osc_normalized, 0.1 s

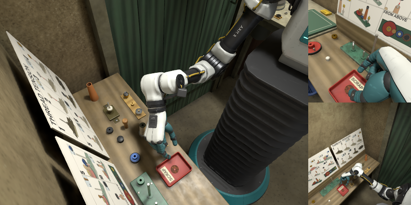R 491 -150 124, -12 52 -84, 95 32 6, 23, tips 15 21 125, 15 74 126, 7 44 74, -10 40 66, -22 39 59. Base. Camera 727 17 774, -41 -43 -80, -71 71 -1

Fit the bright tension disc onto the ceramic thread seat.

[-0.024, -0.062, 0.026, 0.023, -0.005, -0.107, 0.52, 0.000, 0.000, 0.000, 0.000, 0.000, 0.000, 0.000, 0.000, 0.000, 0.000, 0.000, 0.000, 0.000, 0.000, 0.000, 0.000, 0.000, 0.000]
